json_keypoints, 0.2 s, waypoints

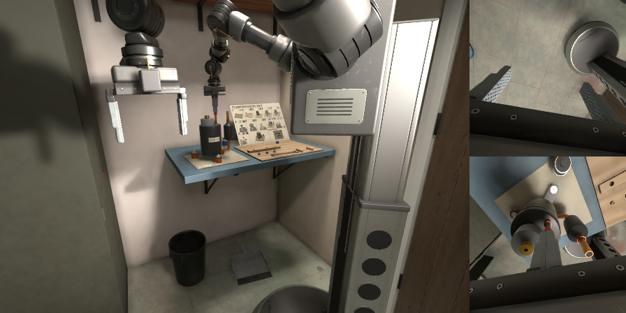R 513 -456 268, 1 0 -100, -92 -39 -1, 0. L 401 300 283, 0 -1 -100, -73 -69 0, 110. Base. Camera 145 687 356, 22 -93 -28, -97 -22 -3
{"right": {"points": [512.2, -455.8, 387.7, 522.3, -452.5, 267.7, 503.9, -460.3, 267.6]}, "left": {"points": [400.8, 301.0, 402.9, 353.6, 255.8, 283.0, 448.2, 344.9, 282.7]}, "base": [0.0, 0.0, 0.000]}

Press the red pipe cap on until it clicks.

{"right": {"points": [512.9, -456.1, 386.4, 524.4, -451.5, 266.4, 501.9, -461.0, 266.4]}, "left": {"points": [401.3, 300.6, 403.3, 354.1, 255.5, 283.5, 448.8, 344.5, 283.2]}}
